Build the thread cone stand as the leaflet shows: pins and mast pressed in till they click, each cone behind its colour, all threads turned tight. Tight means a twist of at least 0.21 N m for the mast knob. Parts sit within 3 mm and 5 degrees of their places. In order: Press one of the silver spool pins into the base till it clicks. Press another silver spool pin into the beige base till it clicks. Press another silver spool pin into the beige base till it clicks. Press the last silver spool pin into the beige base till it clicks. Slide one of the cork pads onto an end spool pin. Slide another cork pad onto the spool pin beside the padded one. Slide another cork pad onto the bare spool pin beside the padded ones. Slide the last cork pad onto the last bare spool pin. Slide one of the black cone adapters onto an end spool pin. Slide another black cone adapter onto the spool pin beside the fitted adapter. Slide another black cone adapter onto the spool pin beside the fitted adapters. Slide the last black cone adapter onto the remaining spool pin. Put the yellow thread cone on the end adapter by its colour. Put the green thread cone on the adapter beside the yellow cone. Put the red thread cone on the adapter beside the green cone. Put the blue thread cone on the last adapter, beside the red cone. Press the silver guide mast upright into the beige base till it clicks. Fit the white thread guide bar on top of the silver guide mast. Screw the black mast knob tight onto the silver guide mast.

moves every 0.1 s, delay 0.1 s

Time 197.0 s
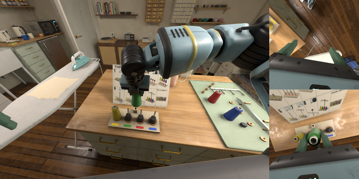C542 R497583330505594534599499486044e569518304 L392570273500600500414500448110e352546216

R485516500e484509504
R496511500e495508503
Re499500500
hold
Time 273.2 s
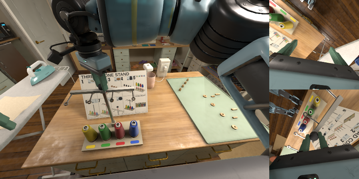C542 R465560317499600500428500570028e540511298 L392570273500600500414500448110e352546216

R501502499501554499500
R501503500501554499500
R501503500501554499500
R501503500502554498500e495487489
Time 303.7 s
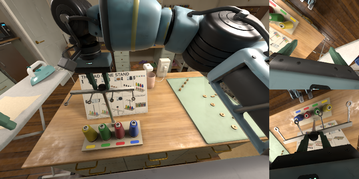C542 R465561317500600500400500499032e539517301 L392570273500600500414500448110e352546216

hold
R499500500500501500500
R499500500500516500500
R499500500500537500500
R499501500501548500500
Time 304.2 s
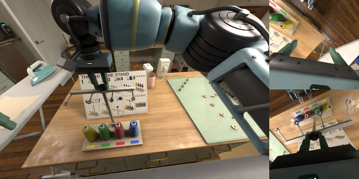C542 R465561317500600500400500509029e539517301 L392570273500600500414500448110e351546216

R499501500501551500500
R499501500501552500500e500488494
R499501500502552500500
R499501500502552500500
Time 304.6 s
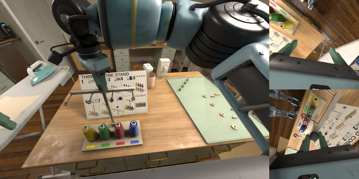C542 R465561317500600499434500575029e539513299 L392570273500600500414500448110e351546216

R499501500501551500500
R499501500501551500500
R499501500502552499500e498486490
R499501500502552499500
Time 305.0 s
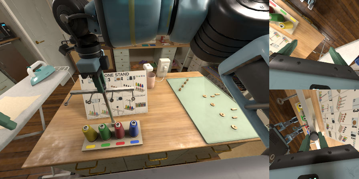C542 R465561317500600499507501600029e539509297 L392570273500600500414500448110e351546216

R500501500502551499500
R500501500502551499500
R500501500502552499500
R500501500502552499500
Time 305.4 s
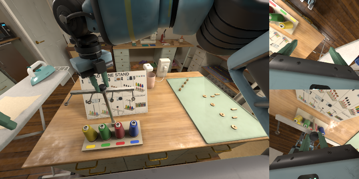C542 R465561317500600499575501566029e538504293 L392570273500600500414500448110e351546216

R500501500502552499500e494487487
R500501499501553499500
R500501499501553499500
R500501500501538499500
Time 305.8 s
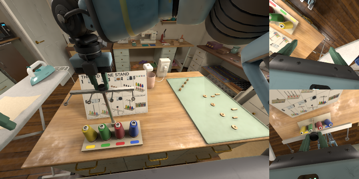C542 R465561317500600500600500495029e536498288 L392570273500600500414500448110e351545216

R500501501501516499500
R500501501500504499500
hold
R500501500500501500515
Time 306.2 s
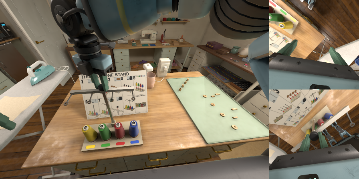C542 R465561317500600500593500462029e534497286 L392569273500600500414500448110e351545216

hold
hold
hold
R500499500
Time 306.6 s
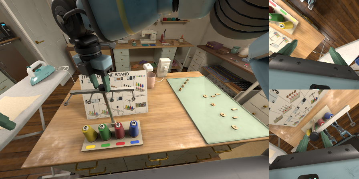C542 R465561316500600500592500461044e535497286 L392569273500600500414500448110e352545216

R500493500
R500485500e502500501
R506476498e509496500
R514471494e515489496
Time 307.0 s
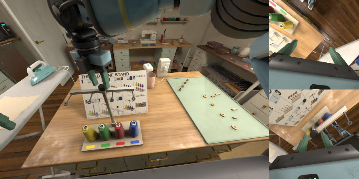C542 R465556316500600500592500461044e535496286 L392569272500600500414500448110e352545216

R526475487
R537486480
R543493477e550491502
R543496477e553501508
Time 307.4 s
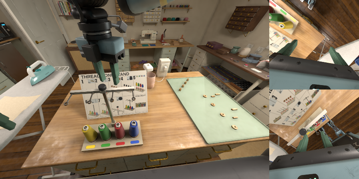C542 R478547310500600500592500461044e547489283 L392569273500600500414500448110e352546216

R542497479e549507508
R539498480500500499500e544507504
R531498483e535507502
R522497487e524507503
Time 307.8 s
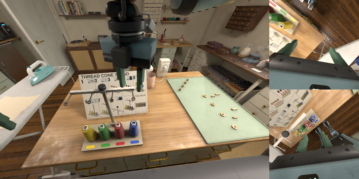C542 R495546300500600501592501461044e569491286 L392570273500600500414500448110e351546216

R512500494e513508505
R504500499
hold
hold
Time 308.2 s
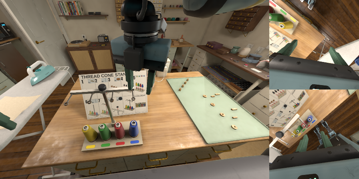C542 R500546298500600500592500461044e576494287 L392570273500600500414500448110e352546215

hold
hold
hold
hold
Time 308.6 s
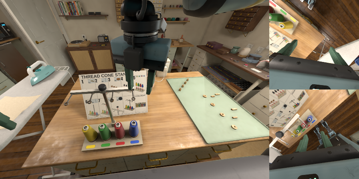C542 R500546298500600500592500461044e576494287 L392570273500600500414500448110e351546216

hold
hold
hold
hold
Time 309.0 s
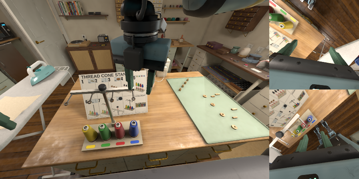C542 R500546298500600500592500461044e576494287 L392570273500600500414500448110e352546216

done
